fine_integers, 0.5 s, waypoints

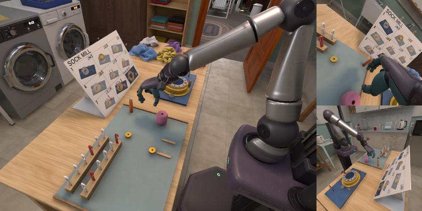R 543 -2 117, -1 0 -100, 100 3 -1, 46, tips 15 16 124, 24 76 125, 6 76 125, -10 40 66, -21 40 59. Base. Camera 286 516 624, 28 -69 -67, -90 -43 7
54275,-170,11669,-21867,-22492,57,4551,1497,1551,12447,2356,7555,12517,639,7649,12522,-1012,4037,6595,-2127,3951,5916,0,0,0

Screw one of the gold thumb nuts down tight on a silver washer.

56562,12610,6863,-22816,-21530,8,4391,1500,1736,12511,2355,7649,12481,638,7651,12484,-1013,4037,6522,-2143,3936,5977,8,-23,0
